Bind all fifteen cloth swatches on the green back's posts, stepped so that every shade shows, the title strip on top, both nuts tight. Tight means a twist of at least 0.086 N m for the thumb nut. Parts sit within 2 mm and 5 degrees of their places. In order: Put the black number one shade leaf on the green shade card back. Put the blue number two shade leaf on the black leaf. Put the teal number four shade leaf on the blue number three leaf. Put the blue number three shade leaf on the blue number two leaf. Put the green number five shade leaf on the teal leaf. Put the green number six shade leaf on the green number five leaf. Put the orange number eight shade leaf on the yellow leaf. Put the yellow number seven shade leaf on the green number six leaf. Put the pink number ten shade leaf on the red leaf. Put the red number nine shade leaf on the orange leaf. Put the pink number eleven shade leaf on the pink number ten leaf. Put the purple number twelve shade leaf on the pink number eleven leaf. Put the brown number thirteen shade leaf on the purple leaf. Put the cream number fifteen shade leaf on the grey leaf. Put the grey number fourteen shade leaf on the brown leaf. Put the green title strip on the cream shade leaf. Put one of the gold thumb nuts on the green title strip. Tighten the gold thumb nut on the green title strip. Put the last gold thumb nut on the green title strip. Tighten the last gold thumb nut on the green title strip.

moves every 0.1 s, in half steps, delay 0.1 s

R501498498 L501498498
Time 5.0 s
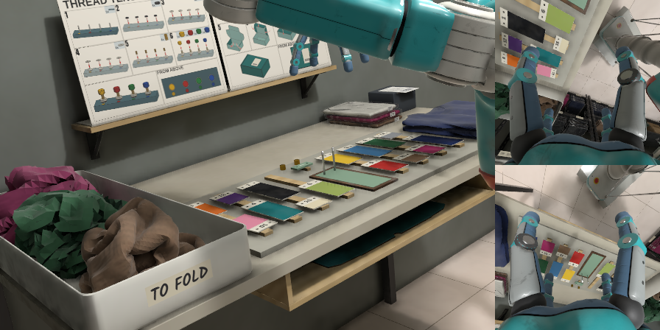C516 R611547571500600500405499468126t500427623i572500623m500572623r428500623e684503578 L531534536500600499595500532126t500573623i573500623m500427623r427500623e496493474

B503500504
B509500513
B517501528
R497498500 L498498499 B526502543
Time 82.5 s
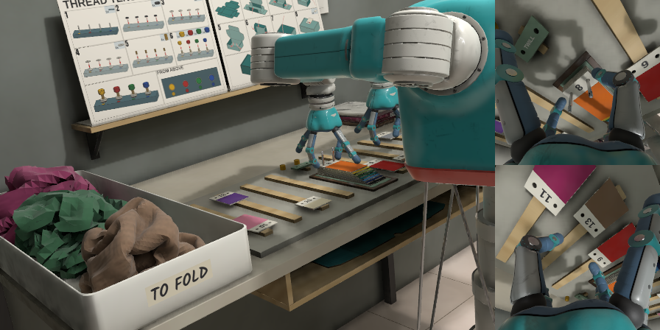C516 R571594615500600500424500435058t500464623i597500608m500535624r408500612e630529657 L532599599500600500577500564058t500536623i595500609m500465623r405500610e507529533

L501494498r499500499
L501482498
L501468498
L501452498
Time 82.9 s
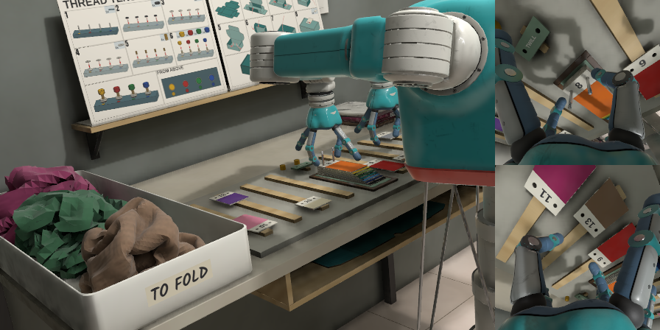C516 R571594615500600500424500435058t500464623i597500608m500535624r408500612e630529657 L533596599500600500577500564057t500535623i596500608m500465623r404500608e507527533

R498498496 L498442496500496500500
R483496483 L489450475500474500500
R466496469 L477462450500448500500
R449500455 L464480431500430500500
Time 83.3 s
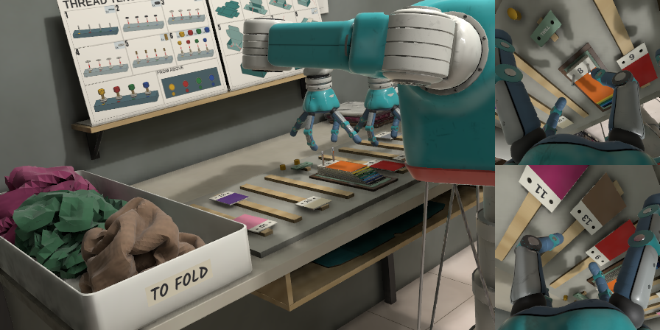C516 R568594612500600500424500435058t500464623i597500608m500535624r408500612e624530656 L530586594500600500563500578057t500535623i596500608m500465623r404500608e501520528

R443504450 L460496420498420499500
R460514464 L460506417498412499500
R480520483 L460508417500406500500
R495516493 L460508417500400500500
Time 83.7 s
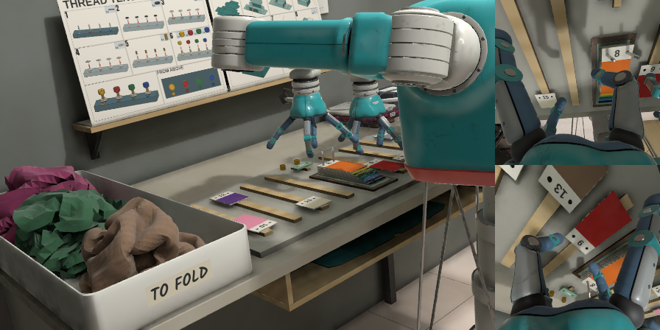C516 R559597604501600500424501435058t500464623i597500608m500535624r408500612e613534652 L520587577500600500504500600057t500535623i596500608m500465623r404500608e489517513

R500508497 L460510417498396499500e460490423
L458510419498394499500e466490422
L458508419498392499500e471490422
L460510417498392499500
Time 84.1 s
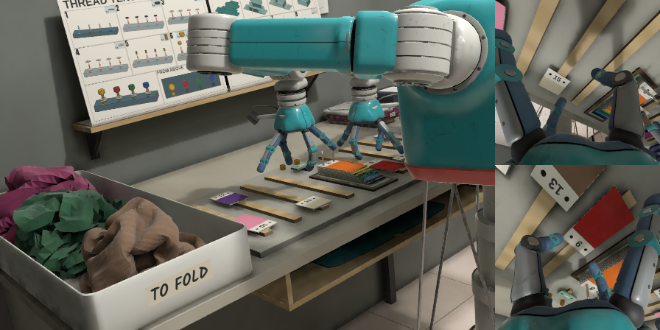C516 R558598604500600500424500435058t500464623i597500608m500535624r408500612e612535652 L512589561500600500439500579057t500535623i596500608m500465623r404500608e483516500

L458508416498392499500
L458508419500394500500
L458508419500398500500
L461508418498404499500
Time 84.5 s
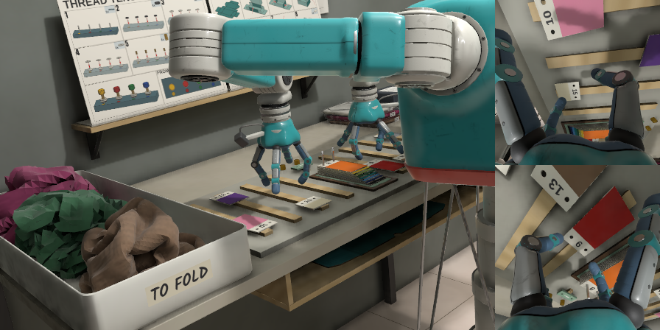C516 R558598604500600500424500435058t500464623i597500608m500535624r408500612e613535652 L502592541500600500400500501057t500535623i596500608m500465623r404500608e478515476

L461510421498410499500
L465512429500418500500e506494427
L470516439500426500500
L481520461500444500500
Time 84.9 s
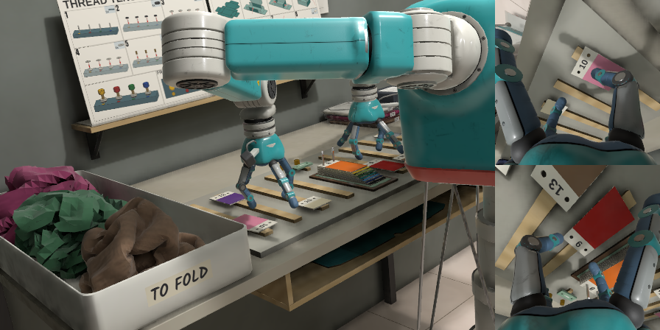C516 R558598604500600500424500435058t500464623i597500608m500535624r408500612e613535652 L494595525500600500418500442057t500535623i596500608m500465623r404500608e479514459

L493522481498464499500
L497514495498482499500
L500508500
hold
